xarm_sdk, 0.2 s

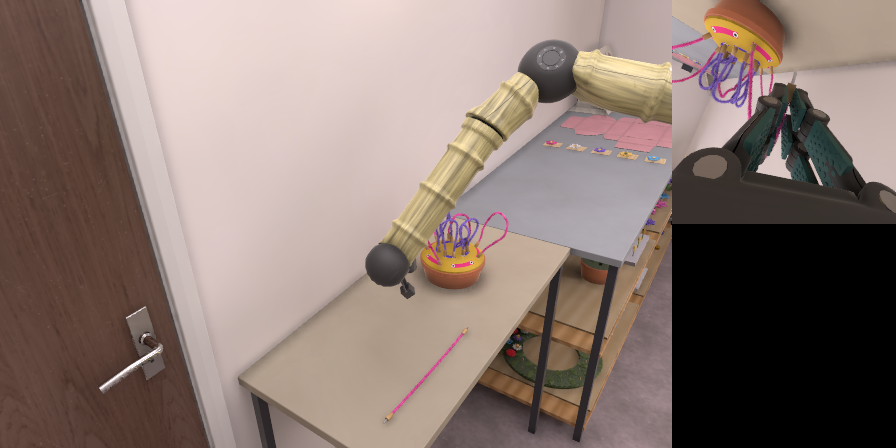R 830 -37 179, 33 -82 -47, 89 43 -13, 7. Base. Camera 282 865 847, 56 -68 -48, -79 -61 -8
arm.set_servo_cartesian([829.9, -36.8, 178.8, -164.6, 61.1, 129.5])
arm.set_gripper_position(52)
base.move(0.0, 0.0, 0.0)

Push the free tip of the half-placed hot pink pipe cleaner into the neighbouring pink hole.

arm.set_servo_cartesian([843.7, -85.2, 168.5, -131.1, 66.9, 161.3])
arm.set_gripper_position(0)
